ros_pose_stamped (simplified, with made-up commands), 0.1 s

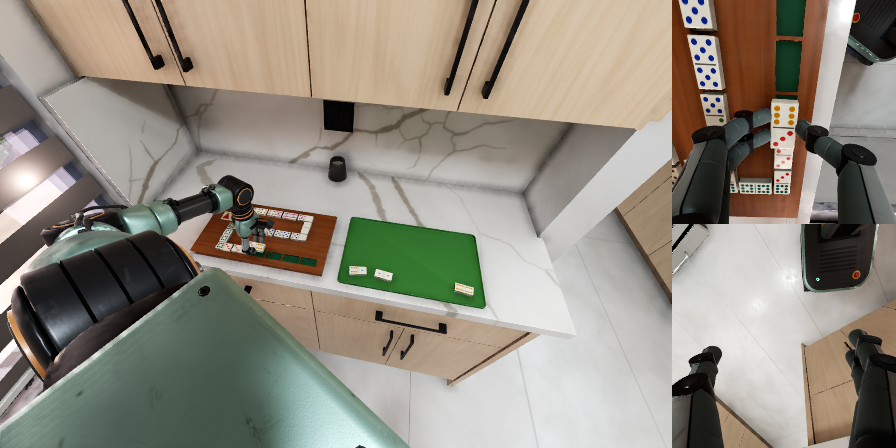R 228 -272 119, 0 -10 -99, 5 99 -10, 126, tips 0 -75 146, 12 74 147, -12 74 147. L 341 585 63, 0 0 -100, -88 -47 0, 23, tips 0 20 146, 12 -20 147, -12 -20 146. Base. Head 40 50. Camera 111 51 783, 49 42 -76, 64 -77 0
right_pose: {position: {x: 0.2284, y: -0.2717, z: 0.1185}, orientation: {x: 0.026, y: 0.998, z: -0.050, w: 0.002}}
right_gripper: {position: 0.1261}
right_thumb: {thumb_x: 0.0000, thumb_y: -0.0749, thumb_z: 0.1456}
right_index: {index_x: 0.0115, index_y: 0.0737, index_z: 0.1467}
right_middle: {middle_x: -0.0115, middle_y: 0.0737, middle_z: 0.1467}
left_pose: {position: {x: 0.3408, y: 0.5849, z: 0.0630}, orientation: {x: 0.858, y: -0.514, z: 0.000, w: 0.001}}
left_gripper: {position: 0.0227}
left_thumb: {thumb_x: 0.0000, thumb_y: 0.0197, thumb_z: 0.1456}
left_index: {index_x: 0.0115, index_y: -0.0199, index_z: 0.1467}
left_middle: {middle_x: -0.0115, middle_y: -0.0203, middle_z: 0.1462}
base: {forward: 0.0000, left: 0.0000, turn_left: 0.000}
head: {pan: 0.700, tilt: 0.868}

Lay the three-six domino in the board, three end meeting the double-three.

right_pose: {position: {x: 0.2280, y: -0.2710, z: 0.1188}, orientation: {x: 0.027, y: 0.998, z: -0.050, w: 0.001}}
right_index: {index_x: 0.0115, index_y: 0.0736, index_z: 0.1468}
right_middle: {middle_x: -0.0115, middle_y: 0.0736, middle_z: 0.1468}
left_pose: {position: {x: 0.3379, y: 0.5856, z: 0.0491}, orientation: {x: 0.860, y: -0.511, z: 0.001, w: 0.002}}
left_gripper: {position: 0.0080}
left_thumb: {thumb_x: 0.0000, thumb_y: 0.0122, thumb_z: 0.1433}
left_index: {index_x: 0.0115, index_y: -0.0124, index_z: 0.1447}
left_middle: {middle_x: -0.0115, middle_y: -0.0153, middle_z: 0.1451}
head: {pan: 0.697, tilt: 0.868}
